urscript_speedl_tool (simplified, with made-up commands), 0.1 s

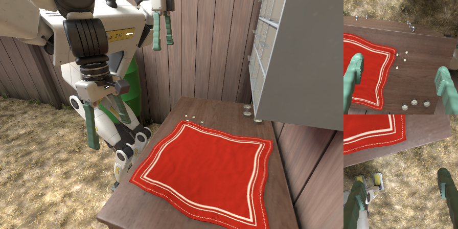R -185 290 400, 0 100 0, -44 0 -90, 115. L -36 110 743, 0 100 0, 37 0 93, 115. Camera 463, -2 51 86, 100 3 0

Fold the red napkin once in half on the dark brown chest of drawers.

right: speedl(in_tool([0.056, 0.012, 0.066, 0.00, -0.01, -0.31]), a=5)
right: rq_move(63)
left: speedl(in_tool([-0.056, -0.030, 0.166, 0.05, 0.10, -1.21]), a=5)
left: rq_move(63)
